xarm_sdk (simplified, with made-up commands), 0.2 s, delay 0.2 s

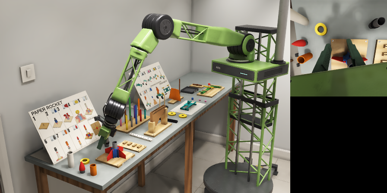R 1053 -45 77, 20 -36 -91, -80 -60 6, 46. Base. Camera 1743 1394 874, -53 -78 -32, -82 57 -3
arm.set_servo_cartesian([1052.6, -44.7, 77.1, 176.5, -24.1, -51.7])
arm.set_gripper_position(375)
base.move(0.0, 0.0, 0.0)

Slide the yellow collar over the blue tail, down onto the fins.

arm.set_servo_cartesian([1076.4, -45.7, 81.8, 176.2, -35.1, -41.0])
arm.set_gripper_position(505)
base.move(0.1, 0.1, 0.0)
